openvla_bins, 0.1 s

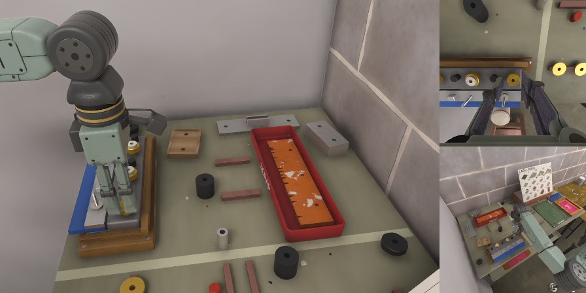R -157 76 576, 3 81 59, 13 58 -80, 36. Base. Camera 484, -3 -81 -59

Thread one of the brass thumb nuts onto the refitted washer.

128 131 130 128 128 128 77 128 128 128
